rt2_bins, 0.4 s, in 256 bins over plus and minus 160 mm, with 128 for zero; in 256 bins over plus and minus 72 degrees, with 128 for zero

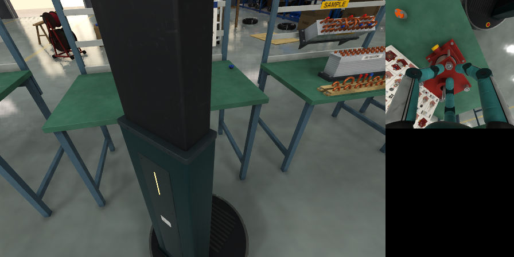R 331 442 1017, -3 2 -100, -97 24 3, 27, tips 0 -22 152, 19 11 152, -19 11 152. Base. Camera -359 -289 1328, 61 50 -62, 62 -78 -3

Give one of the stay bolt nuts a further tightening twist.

0 128 128 129 128 128 128 208 128 128 128 129 129 128 128 128 128 128 128 128
